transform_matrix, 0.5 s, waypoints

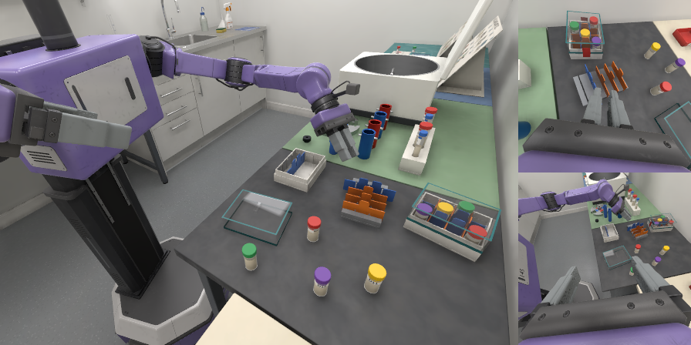R 350 -246 337, 36 74 -57, 91 -40 6, 94. L 698 88 117, 51 -50 -69, -69 -72 2, 16. Camera 643 -482 482, -25 76 -61, 96 26 -6
right matrix: 0.183 0.914 0.363 0.350 0.542 -0.402 0.738 -0.246 0.820 0.062 -0.569 0.337; gripper: 0.094
left matrix: 0.511 -0.689 0.514 0.698 -0.470 -0.725 -0.503 0.088 0.719 0.015 -0.695 0.117; gripper: 0.016

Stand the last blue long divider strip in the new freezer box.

left matrix: 0.679 -0.262 0.686 0.755 -0.183 -0.965 -0.188 0.069 0.711 0.002 -0.703 0.111
